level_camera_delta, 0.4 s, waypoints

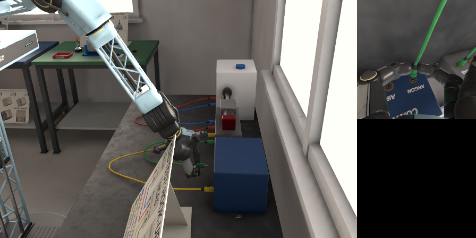R 45 697 1062, 43 86 28, 7 -35 93, 7, tips 0 -21 157, 30 123 159, 0 10 160, -30 126 155. Camera 749, -2 43 90, 100 4 0

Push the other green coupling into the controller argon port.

R504500500500498500493t500520489i500503498m500469476
